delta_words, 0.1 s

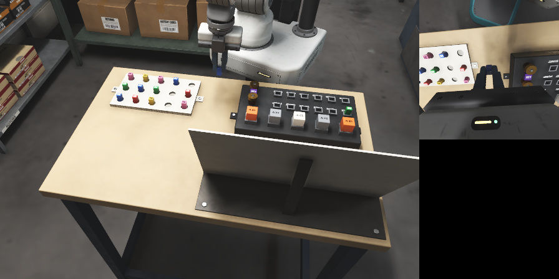R 19 570 759, -2 100 0, 98 2 -18, 13. Base. Camera 679, -1 76 65, 100 2 0

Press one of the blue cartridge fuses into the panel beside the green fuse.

R right 53 up 4 near 24 tipright 1 close 13 B500500500
